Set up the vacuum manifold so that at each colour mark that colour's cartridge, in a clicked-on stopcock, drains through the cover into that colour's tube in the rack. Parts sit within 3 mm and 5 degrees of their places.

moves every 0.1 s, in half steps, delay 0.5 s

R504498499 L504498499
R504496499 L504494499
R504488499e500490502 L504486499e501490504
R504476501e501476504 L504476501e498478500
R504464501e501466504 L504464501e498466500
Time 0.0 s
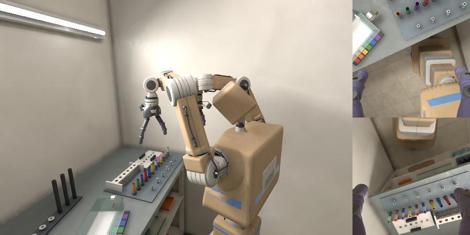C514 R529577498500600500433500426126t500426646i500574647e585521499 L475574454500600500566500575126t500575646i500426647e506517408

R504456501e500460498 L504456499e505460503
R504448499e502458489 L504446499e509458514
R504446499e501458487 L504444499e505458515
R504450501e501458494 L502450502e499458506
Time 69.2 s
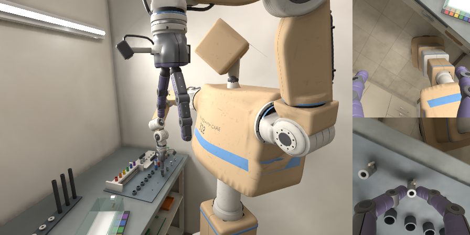C514 R479651506500600497504497400010t500487646i500514647e488544547 L498523337500600500467500594126t500575646i500426647e553466343

R442460532
R426480547
R430492562
R441496575
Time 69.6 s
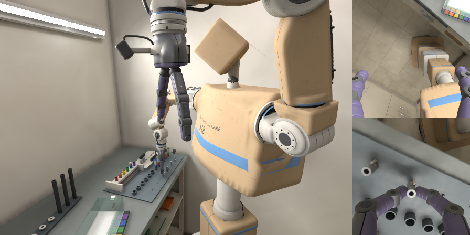C514 R478647506500600497504497400008t500487645i500512646e491542549 L498523337500600500467500594126t500575646i500426647e553466343

R454496585
R463496592
R467496597
R471498595
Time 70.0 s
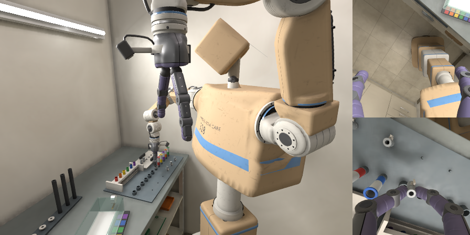C514 R466640513500600497504497400008t500487645i500512646e493540550 L498523337500600500467500594126t500575646i500426647e553466343

R474500588
R476502581
R485508560
R491512538
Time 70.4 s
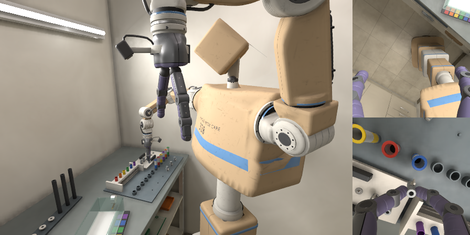C514 R454640534501600497504497400008t500488645i500512646e495539551 L498523337500600500467500594126t500575646i500426647e554466343

R498508516
hold
R504496499503502501500
hold
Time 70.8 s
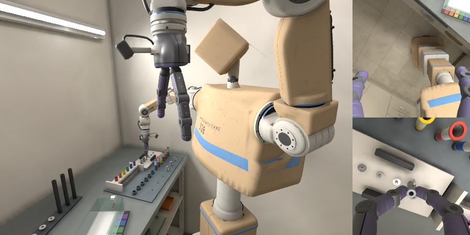C514 R447641552501600496504496400008t500488645i500512646e492540549 L498523337500600500467500594126t500575646i500426647e554466343

hold
hold
hold
hold
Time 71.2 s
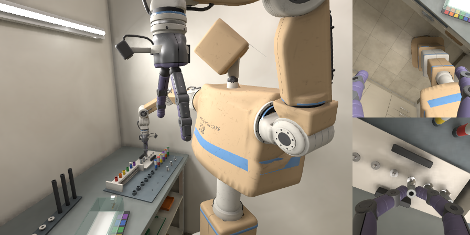C514 R446643555500600497504497400008t500488645i500512646e491541549 L498523337500600500467500594126t500575646i500426647e554466343

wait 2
R505502496
R504506494
R502506495502498499500
R501506497
R502506499500500500500
R504506499
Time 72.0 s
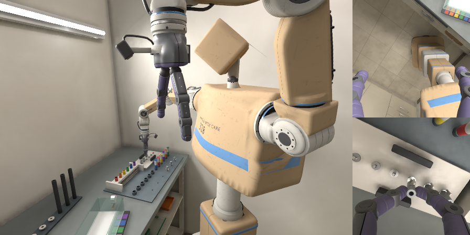C514 R446643555500600498503498400008t500488645i500512646e491541549 L498523337500600500467500594126t500575646i500426647e554466343

hold
hold
hold
R502498499t500519491i500473486
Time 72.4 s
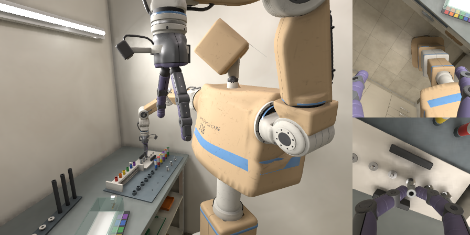C514 R446645555501600499504498400008t500488645i500512646e490542548 L498523337500600500467500594126t500575646i500426647e554466343

R502502499t500530482i500459471
R503508501t500533478i500454464
R503510501t500533477i500454463
R504514500t500532478
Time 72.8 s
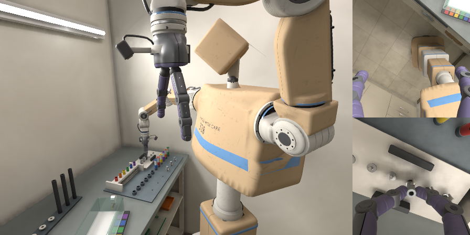C514 R447646555501600498504498400008t500487645i500512646e489542548 L498523337500600500467500594126t500575646i500426647e554466343

R505518502t500531479
R504516499t500532479
hold
hold
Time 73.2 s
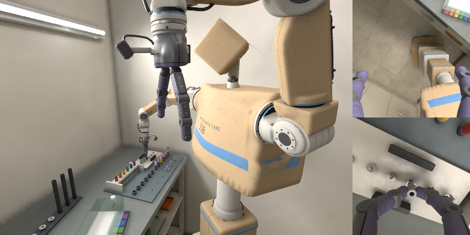C514 R446647555500600498504498400006t500489645i500512646e489543547 L498523337500600500467500594126t500575646i500426647e554466343

R504502499
R504490499
R504490499
hold
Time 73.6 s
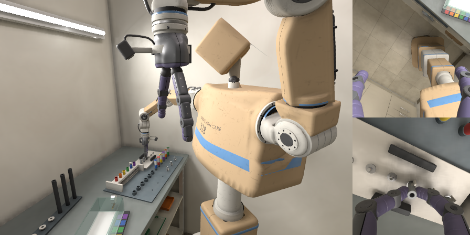C514 R447648555500600498504498400005t500490644i500511645e488543547 L499523337500600500467500594126t500575646i500426647e553466344

hold
hold
hold
R501494497t500523488i500466480
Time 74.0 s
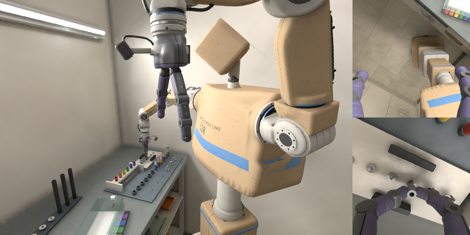C514 R446647555501600498504498400005t500489644i500511645e489543548 L498523337500600500467500594126t500575646i500426647e553466344

R500496496t500506498i500491497
Rt500499500i500501500
R503492497
R503480497t500499499i500502499
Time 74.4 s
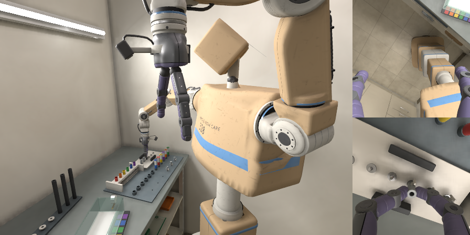C514 R447647555501600498504498400005t500489644i500511645e489543548 L498523337500600500467500594126t500575646i500426647e554466343

R505462496t500498499i500503499
R518444484t500494499i500507500
R537436468t500494501
R560450450i500505501
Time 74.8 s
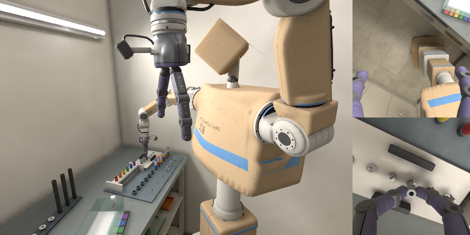C514 R446647555501600498504498400009t500487645i500512646e489543548 L498523337500600500467500594126t500575646i500426647e554466343

R576474436t500498501
R582490429
R585496426497500499500e552504512
R585498426
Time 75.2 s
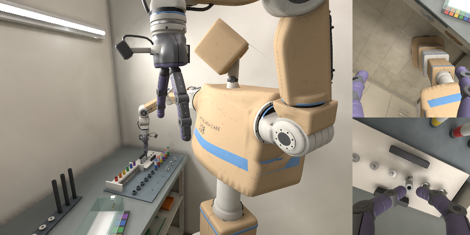C514 R448640554500600498504498400016t500483645i500516645e493540550 L498523337500600500467500594126t500575646i500426647e554466343

R585504426
R576522437
R565540446
R542546464
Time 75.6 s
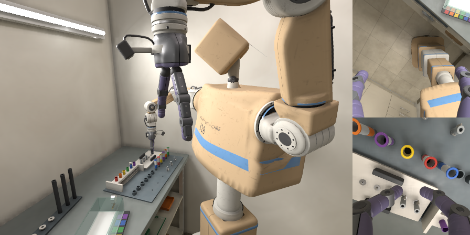C514 R464633540500600499504499400025t500479646i500520646e510538557 L499523337500600500467500594126t500575646i500426647e553466343

R519540484
R507522495
hold
hold
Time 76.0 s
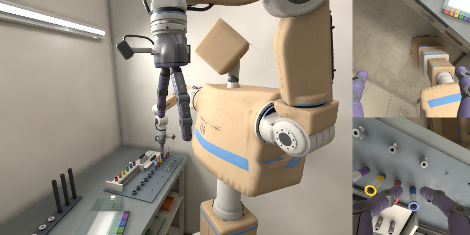C514 R481637525500600499504499400025t500479646i500521646e513538557 L499523337500600500467500594126t500575646i500426647e553466343

hold
R504512499
R504528499t500504500i500496500
R504530499
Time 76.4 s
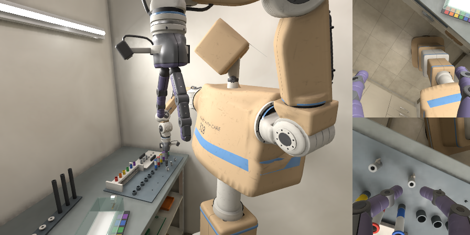C514 R485645522501600498504498400025t500479646i500521646e509539557 L498523337500600500467500594126t500575646i500426647e553466343

R502522499t500504500i500496500
R504512499t500504500i500496500
Rt500504500i500496500
Rt500504500i500496500
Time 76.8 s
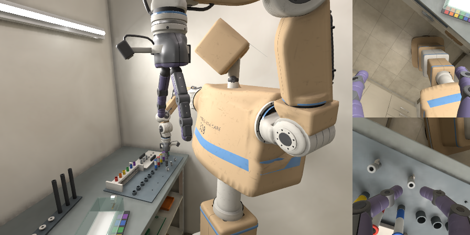C514 R485647522501600498504498400025t500479646i500521646e507539556 L499523337500600500467500594126t500575646i500426647e553466343

R502496499t500504500i500496500
Rt500501500i500499500
R502494499t500504498i500493497
R502480499t500507496i500487494
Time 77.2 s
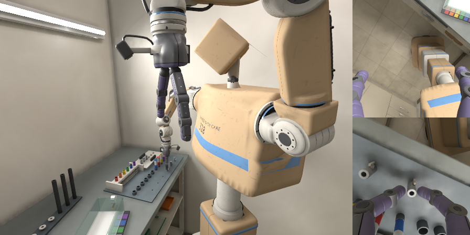C514 R485651522501600498504498400014t500485646i500516646e504540555 L498523337500600500467500594126t500575646i500426647e553466343

R502460499t500510495i500484493e520486507
R498436505e536478509 Le501500502
R489420515
R472424537500500500500
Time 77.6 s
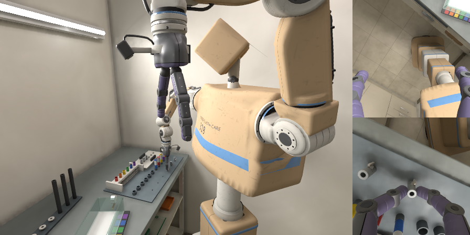C514 R485651522500600498504498400010t500487646i500514647e504540555 L498523337500600500467500594126t500575646i500426647e553466343

R454436557
R443462572
R438486576
R433496580
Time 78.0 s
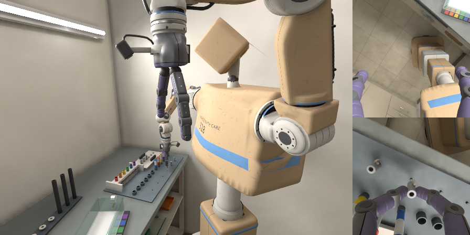C514 R484641523500600498504498400008t500488645i500512646e512536557 L498523337500600500467500594126t500575646i500426647e553466343

R434498582
R434500582
R437506579
R445526567
